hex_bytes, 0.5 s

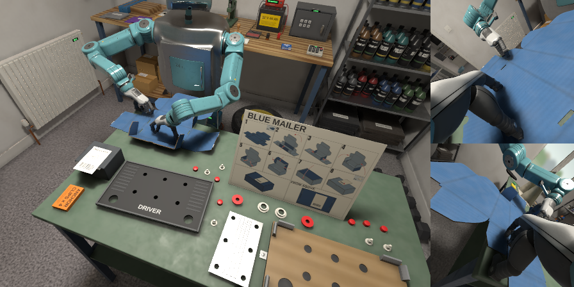R -311 721 916, 8 100 -5, 86 -10 -50, 29, tips 16 16 107, 16 77 107, 6 43 74. L -179 705 752, 0 100 6, 90 2 -43, 96, tips 15 9 124, 21 -102 126, 5 -103 124. Base. Camera 1540, 4 70 71, 100 -6 0

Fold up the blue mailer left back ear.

82088E8237917FC805B37800800800800800800800800800800800800800800800000800800800800800800800800800800800800
